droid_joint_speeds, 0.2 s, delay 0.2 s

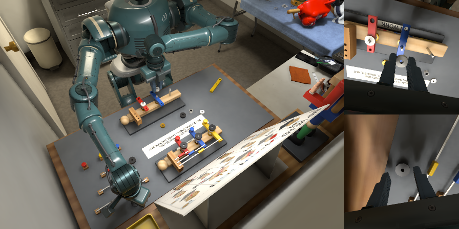R joints 92 33 -105 35 103 -83 -120, 619 -398 910, 0 1 -100, -86 -51 -1, 41. L joints 101 -3 -84 100 -78 94 -77, 304 -101 1017, 1 0 -100, 0 100 0, 20. Torso joints 366. Base. Camera 857 -430 1699, -48 36 -80, 58 82 2

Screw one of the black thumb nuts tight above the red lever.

[-0.10, 0.00, 0.03, -0.01, -0.02, 0.09, 0.00, 0.63, -0.11, -0.01, -0.13, 0.07, -0.13, -0.12, 0.05, 1.00, 0.000, 0.000, 0.000, 0.00]
